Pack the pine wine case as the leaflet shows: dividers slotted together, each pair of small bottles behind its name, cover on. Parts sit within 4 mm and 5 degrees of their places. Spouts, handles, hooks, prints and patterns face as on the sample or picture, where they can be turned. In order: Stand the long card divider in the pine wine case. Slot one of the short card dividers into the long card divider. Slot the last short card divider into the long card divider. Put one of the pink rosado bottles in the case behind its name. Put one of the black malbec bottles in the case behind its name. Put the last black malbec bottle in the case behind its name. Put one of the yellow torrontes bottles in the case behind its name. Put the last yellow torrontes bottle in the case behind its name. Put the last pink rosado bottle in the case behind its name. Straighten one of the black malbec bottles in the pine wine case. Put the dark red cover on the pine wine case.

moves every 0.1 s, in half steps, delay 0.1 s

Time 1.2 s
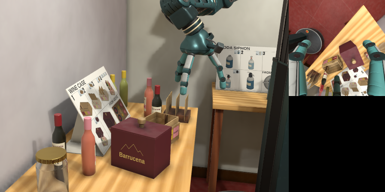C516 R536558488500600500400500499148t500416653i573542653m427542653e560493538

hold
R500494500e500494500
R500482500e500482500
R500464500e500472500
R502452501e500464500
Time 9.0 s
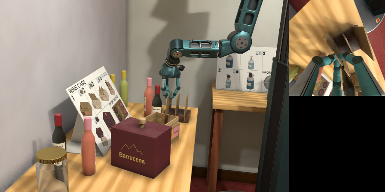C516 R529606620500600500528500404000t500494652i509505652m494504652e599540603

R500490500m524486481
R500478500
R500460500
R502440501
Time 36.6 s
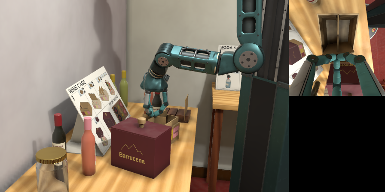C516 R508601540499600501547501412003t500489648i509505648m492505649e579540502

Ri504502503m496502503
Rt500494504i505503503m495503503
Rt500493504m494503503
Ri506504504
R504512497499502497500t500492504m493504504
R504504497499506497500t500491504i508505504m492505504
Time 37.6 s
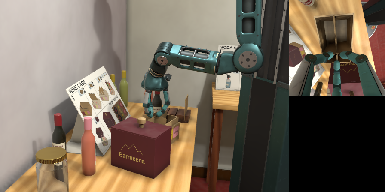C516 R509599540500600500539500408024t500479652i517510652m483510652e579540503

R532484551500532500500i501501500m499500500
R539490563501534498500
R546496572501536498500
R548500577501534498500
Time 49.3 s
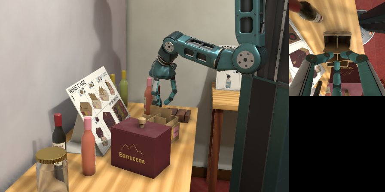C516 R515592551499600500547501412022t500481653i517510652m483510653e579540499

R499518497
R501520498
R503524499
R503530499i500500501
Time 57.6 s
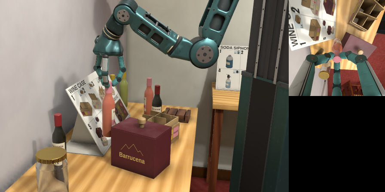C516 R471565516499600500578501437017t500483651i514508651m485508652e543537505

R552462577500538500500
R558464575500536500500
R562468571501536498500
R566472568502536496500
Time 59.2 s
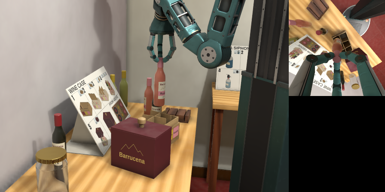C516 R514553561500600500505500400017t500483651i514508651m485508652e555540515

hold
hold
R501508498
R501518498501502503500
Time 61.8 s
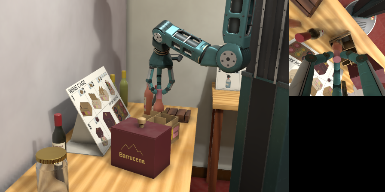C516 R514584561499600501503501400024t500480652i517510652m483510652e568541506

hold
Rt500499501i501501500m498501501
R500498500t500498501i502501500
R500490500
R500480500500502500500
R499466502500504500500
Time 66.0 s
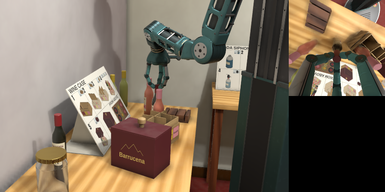C516 R514585588500600500468500405017t500483651i515508651m486508652e552538523

R475436475500480500500
R461426462500478500500
R455422447500476500500
R457424439500478500500
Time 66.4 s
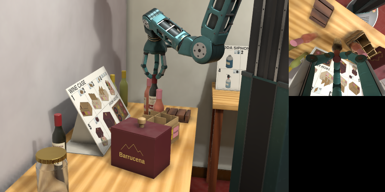C516 R509572583500600500481500402017t500483651i515508651m486508652e550537523

R463426433498476499500
R471428426498474499500
R482434423498472499500
R491446423498468499500
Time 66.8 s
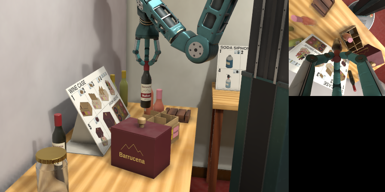C516 R500556568500600501500501400017t500483651i515508651m486508652e545537521

R498462431498464499500
R501480442498462499500
R502494454497464501500
R502502462497464501500
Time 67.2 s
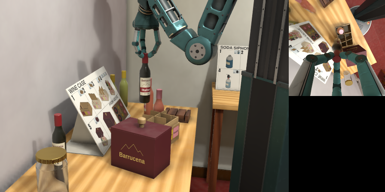C516 R499547553501600501526500403017t500483651i515508651m486508652e545537517

R503508468500462500500
R502512470500462500500
R501512471499464502500
R503512472499464502500
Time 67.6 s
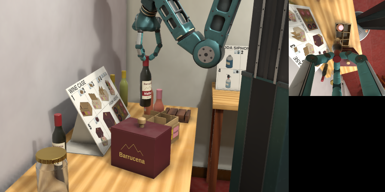C516 R500549545501600501552500415017t500483651i515508651m486508652e551539513

R503512477500468500500
R501510480500474500500
R500508487498480499500
R502504492498488499500
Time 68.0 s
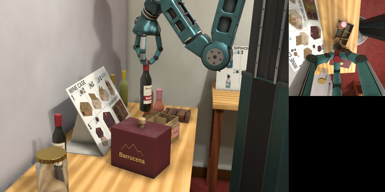C516 R500552540500600501571500430017t500483651i515508651m486508652e557540510

R500502496499494502500
hold
hold
hold
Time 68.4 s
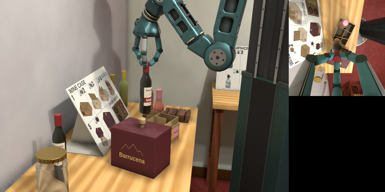C516 R500553539500600500576500435017t500483651i515508651m486508652e559540510

hold
hold
R500500500
R501502498
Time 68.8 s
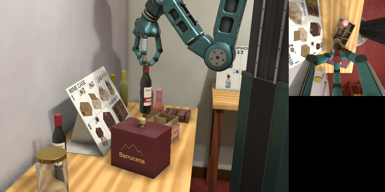C516 R500553539500600500576500434017t500483651i515508651m486508652e559540510

R502508501
R502514501
R502528501503500499500
R502540501
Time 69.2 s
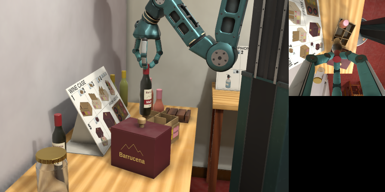C516 R500555539500600500575500434017t500483651i515508651m486508652e560541509

R501550503500500500500
R503556504
R503562504
R503566504
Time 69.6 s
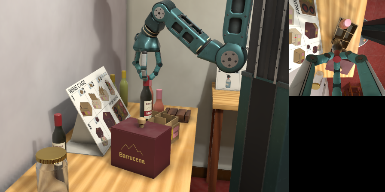C516 R501567540501600500575500434017t500483651i515508651m486508652e567541507

R502564501
R501558498502498501500
R499542497
R499526497
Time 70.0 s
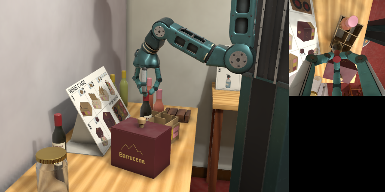C516 R501581540501600501576500435017t500483651i515508651m486508652e573541504

R498510499
R500502500
hold
hold
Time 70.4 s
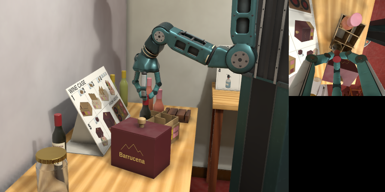C516 R501584540500600501576500435017t500483651i515508651m486508652e574541504

Rt500510495i487492493m513492493
R501500498t500501500i499500500m501500500
Rt500499500i501500500m499500500
Rt500498500i501501500m499501500
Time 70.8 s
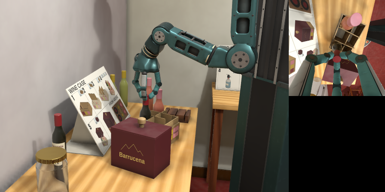C516 R501584539500600501576501435019t500482652i516509652m485509652e574541504

Rt500498499i501501499m499501499
Rt500498499i502501499m498501499
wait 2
R500494500
R500484500500502500500
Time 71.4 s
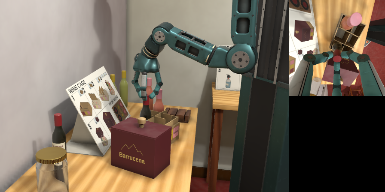C516 R501584539500600501576501435025t500479651i519511651m482510651e574541504

R497470501500506500500
R496458498498508499500
R485456490498510499500t500499501i500500501m499501501
R466466478500512500500i501500501m498501501
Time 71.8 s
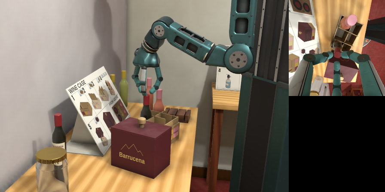C516 R501578539500600501574500432025t500479651i519511651m482510651e572541505

R447478463500514500500t500498501
R429488451500514500500
R417494443500516500500
R414496441498516499500i501501500
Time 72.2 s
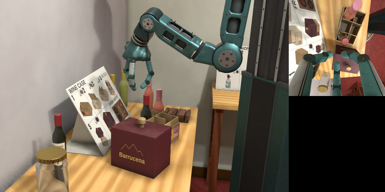C516 R490572532500600501566501425028t500477652i519511652m481511652e561541507

R414498441498516499500
R414500441500514500500
R414500439499514502500
R414500439499514502500
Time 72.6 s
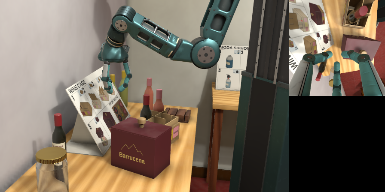C516 R471572519501600501557500418029t500477652i520512652m481511652e542537505

R414502441500514500500
R415502442500516500500
R415502442499516502500
R419502444499514502500
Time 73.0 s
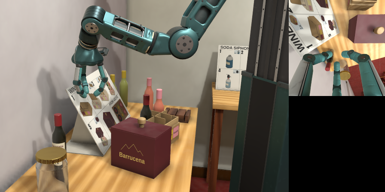C516 R452572505501600501547500412029t500477652i520512652m481511652e523528499

R429502451500512500500
R442500460500510500500
R459502470499506502500
R474502482499504502500
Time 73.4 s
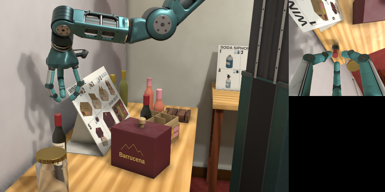C516 R436572494501600501538500408029t500477652i520512652m481511652e507514492

R487500491
hold
hold
hold
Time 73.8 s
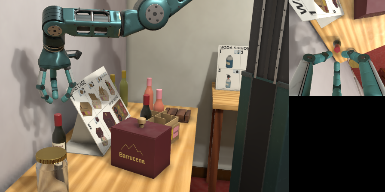C516 R432572491500600500537500407029t500477652i520512652m481511652e502508490

R500502500
R500512500e498508499
R500524500e498524499
R500534500e500536500
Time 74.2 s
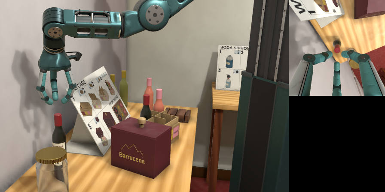C516 R432574491500600500537500407029t500477652i520512652m481511652e502509490

R500530500e500534500
R500516500e500520500
hold
hold
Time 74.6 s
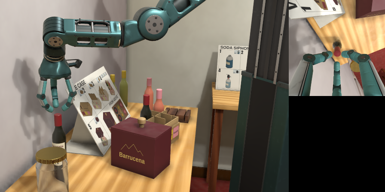C516 R432579491500600500537500407029t500477652i520512652m481511652e502516490

hold
hold
R500512500t500498500i501501500m498501500
R501524498m497501500
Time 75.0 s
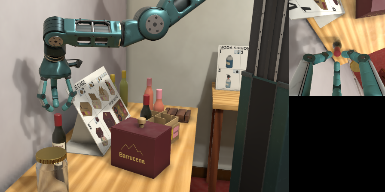C516 R432580491500600500537500407029t500477652i520512652m481511652e502515490

R501532498
R498534499
R500522500
R500508500500502500500
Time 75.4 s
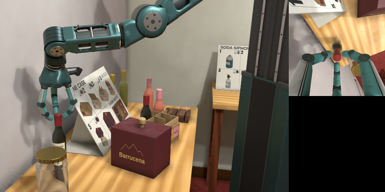C516 R432586491501600500537500407033t500475652i521512652m478513652e501514490

hold
hold
Rt500502500i498499500m502499500
Rt500508500i494496500m507496500
Rt500502500i498499500m502499500
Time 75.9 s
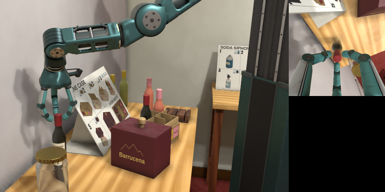C516 R432587491500600500536500407033t500475652i521512652m478513652e500513490

Rt500508497i490494496m511494496
Rt500503500i498499500m503499500
Ri497498501m503498501
Rt500503499i496497498m504498498
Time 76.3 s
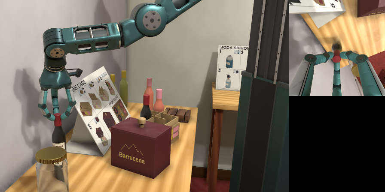C516 R432587491500600500536500407020t500481651i516509651m485509651e500513490

Rt500510494i485491491m515491491
Rt500518489i476486483m524487483
Rt500518490
R500496500
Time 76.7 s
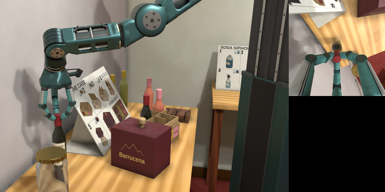C516 R432587491500600500536500407017t500482651i515509651m486508651e500513490

R500488500500498500500
R500476500500494500500
R500456500499488502500
R502436501500480500500
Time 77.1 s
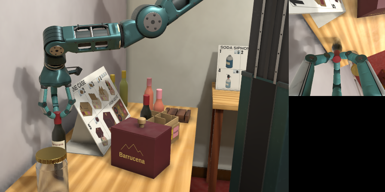C516 R432584491500600500538500407017t500483651i515508651m486508651e502514490

R502416501500474500500
R500402500500472500500
R500398500498470499500
R500396500498470499500
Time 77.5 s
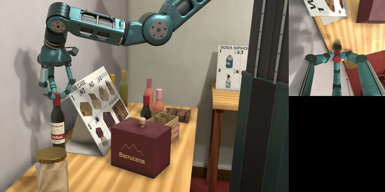C516 R432567491500600500554500416017t500483651i515508651m486508651e505519491

R499398502500470500500
R499406502500472500500
R500420500501476498500
R500436500501482498500
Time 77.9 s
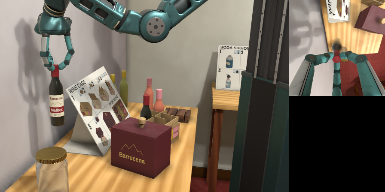C516 R432545491500600500571500430017t500483651i515508651m486508651e503517492

R500458500500488500500
R500474500500492500500
R500488500
hold
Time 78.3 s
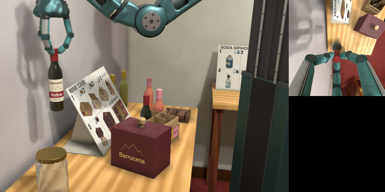C516 R432535491500600500578500438017t500483651i515508651m486508651e500513492

hold
hold
B495500502
B486500505
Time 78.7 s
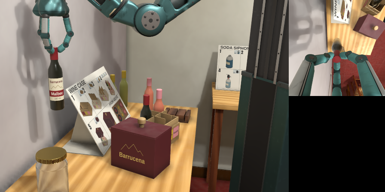C516 R432535491501600500579500438017t500483651i515508651m486508651e500513492

B475500508
B466500511
R512492504 B457499514
B449499517
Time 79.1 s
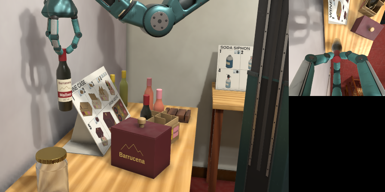C516 R440536492501600500580499440017t500483651i515508651m486508651e509513494

B443499517
B439499518
B436499520
R502498501 B433499521
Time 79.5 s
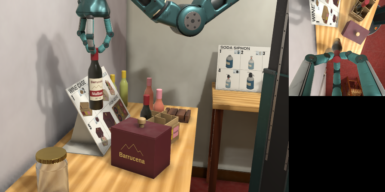C516 R465535495501600500583500444017t500483651i515508651m486508651e533513501

B433499521
B434499521
B437499520
B441499519
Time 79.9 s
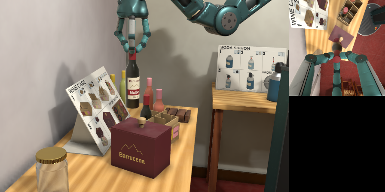C516 R493535500500600500586500450017t500483651i515508651m486508651e560513511

B447499517
B454499515
B463499512
R496500498 B472499508
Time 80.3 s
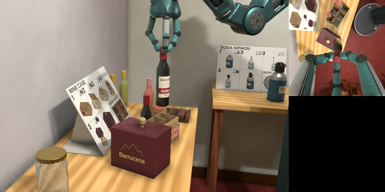C516 R516535506500600500589500454017t500483651i515508651m486508651e582513519

B481500504
B491500501
hold
hold
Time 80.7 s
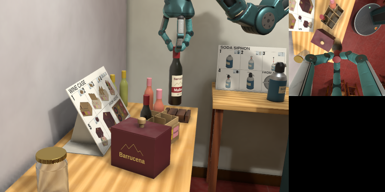C516 R524535509500600500590500456017t500483651i515508651m486508651e590513524

hold
hold
hold
hold
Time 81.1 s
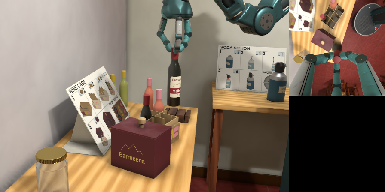C516 R523535508501600500590500456017t500483651i515508651m486508651e589513523

hold
hold
R495506506500496500500
R490514519500492500500
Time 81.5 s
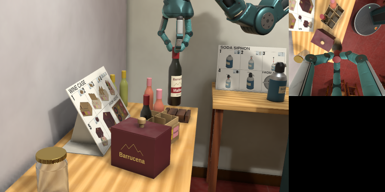C516 R523535508500600500590500456017t500483651i515508651m486508651e589513523

R482524538500486500500i478486485m521488486
R474536554500478500500i478486485
R466548568500472500500i478486485
R464554574500470500500i478486485
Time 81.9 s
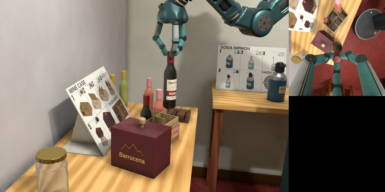C516 R519541516501600500594499466017t500483651i515508651m486508651e589515529

R467548564499474502500i478486485
R473538551499478502500i478486485
R484524535499484502500i478486485
R492514520499492502500i478486485
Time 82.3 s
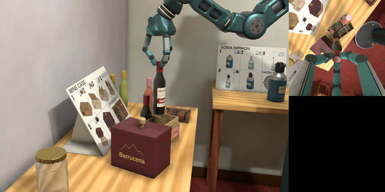C516 R511551530501600500599499486017t500483651i515508651m486508651e589518539

R495504509i478486485
Ri478486485
Ri478486485
Ri478486485
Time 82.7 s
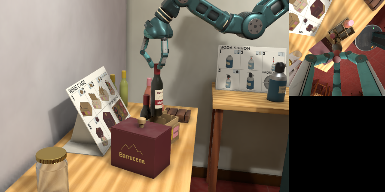C516 R510553533500600500599500489017t500483651i515508651m486508651e589518541

Ri478486485
Ri478486485
Ri478486485
Ri478486485
